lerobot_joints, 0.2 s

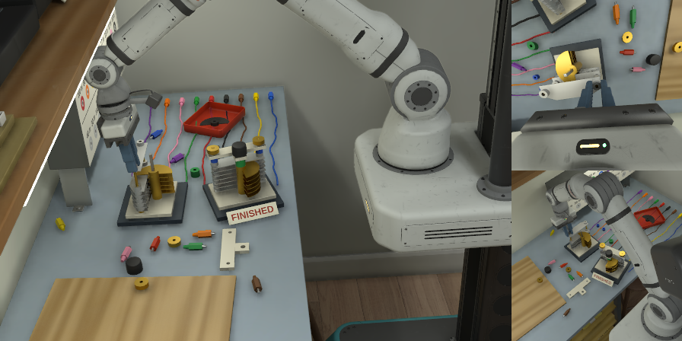R joints 3 43 86 0 58 3, 648 -29 147, -11 1 -99, 11 99 -1, 15. Torso joints 490. Base. Camera 374 1312 924, 1 -85 -52, -100 3 -6
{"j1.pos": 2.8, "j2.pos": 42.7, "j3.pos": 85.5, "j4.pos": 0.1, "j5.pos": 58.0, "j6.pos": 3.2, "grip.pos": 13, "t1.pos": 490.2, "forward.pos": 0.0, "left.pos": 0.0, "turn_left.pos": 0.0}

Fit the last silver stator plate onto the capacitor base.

{"j1.pos": 2.8, "j2.pos": 43.2, "j3.pos": 85.7, "j4.pos": 0.0, "j5.pos": 57.4, "j6.pos": 3.2, "grip.pos": 9, "t1.pos": 490.2, "forward.pos": 0.0, "left.pos": 0.0, "turn_left.pos": 0.0}
